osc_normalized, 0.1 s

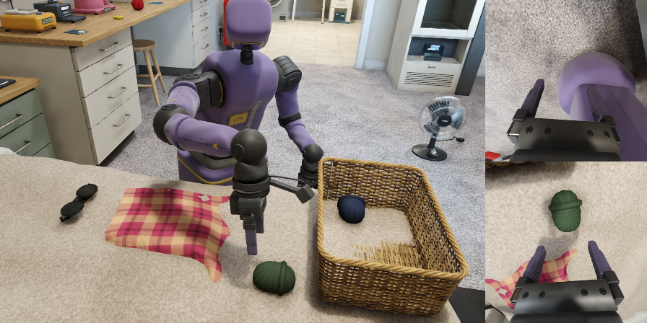R 561 -273 669, 23 -4 -97, 67 -72 19, 68. L 251 194 383, 0 0 -100, 0 -100 0, 68. Camera 978 -605 1148, -70 50 -51, 57 82 2

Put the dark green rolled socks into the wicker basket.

[0.031, 0.017, -0.027, -0.006, -0.002, 0.007, -1.00, 0.000, 0.000, 0.000, 0.000, 0.000, 0.000, -1.00]
